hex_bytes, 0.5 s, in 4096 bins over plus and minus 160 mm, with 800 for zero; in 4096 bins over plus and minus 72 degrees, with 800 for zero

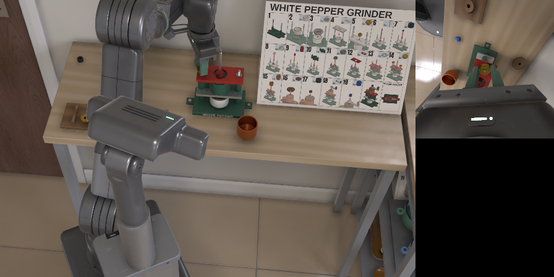R -7 1217 1147, 0 100 0, -32 0 95, 27. Base. Camera 1372, 1 80 59, 100 -1 0

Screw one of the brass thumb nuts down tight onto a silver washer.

807800800806801BBFFFF800800800
